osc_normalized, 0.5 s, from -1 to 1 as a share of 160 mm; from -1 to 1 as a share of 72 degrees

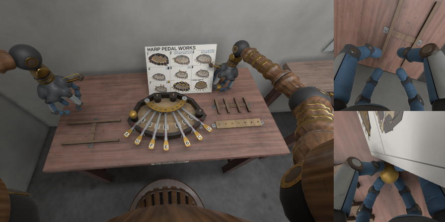R 764 -406 26, -5 15 -99, 49 -86 -16, 36, tips 0 -28 178, 28 0 178, 0 28 178, -28 -1 178. L 553 421 201, 0 0 -100, -43 -90 0, 53, tips 0 36 179, 36 0 178, 0 -36 179, -36 0 179. Base. Head -4 58. Camera 106 -5 819, 52 -4 -85, -8 -100 0

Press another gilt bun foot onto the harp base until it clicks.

[-0.019, -0.009, 0.168, 0.000, 0.000, 0.000, 0.79, 0.000, 0.000, 0.000, 0.000, 0.000, 0.000, 0.000, 0.000, 0.000, 0.000, 0.000, 0.000, 0.000, 0.000, 0.000, 0.000, 0.000, 0.000, 0.46, 0.000, 0.000, 0.000, 0.000, 0.000, 0.000, 0.000, 0.000, 0.000, 0.000, 0.000, 0.000, 0.000, 0.000, 0.000, 0.000, 0.000]
